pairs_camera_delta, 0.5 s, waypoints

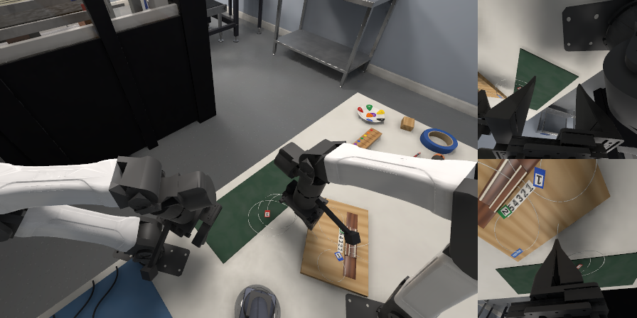R 192 182 623, 0 65 76, -73 52 -44, 0. L -120 187 580, 24 40 88, -84 -37 39, 75. Camera 642, 0 -65 -76

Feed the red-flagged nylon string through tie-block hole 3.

R: position x=+16 y=+10 z=-5 rotation rx=+0.2 ry=-12.3 rz=-14.4 | L: position x=+0 y=+0 z=+0 rotation rx=+0.0 ry=+0.0 rz=+0.0
